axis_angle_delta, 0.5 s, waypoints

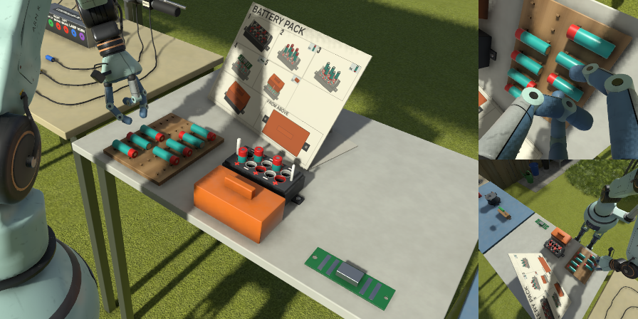R 391 180 93, -4 -47 -88, 13 88 -47, 34, tips 0 28 102, 20 12 147, -20 11 147. Base. Camera -210 -535 662, 66 45 -60, 60 -80 6

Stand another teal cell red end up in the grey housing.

position: -0.6 2.0 -2.1; rotation: -0.69 0.18 0.70 10.9; gripper: 3.4; index: 0.0 0.0 0.0; middle: 0.0 0.0 0.0
base: 0.0 0.0 0.0
